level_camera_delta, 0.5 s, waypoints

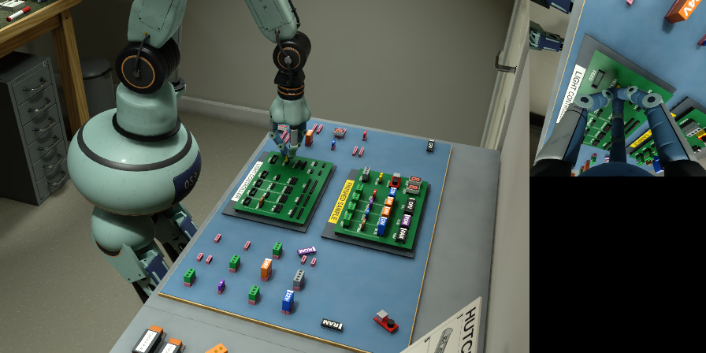R 62 761 1224, 0 100 1, 94 0 -34, 1, tips 0 -7 147, 7 3 146, -9 6 146. Base. Camera 1684, 0 56 83, 100 -1 0

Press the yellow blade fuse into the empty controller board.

R498514499500500501551t500538468i460477455m541476454
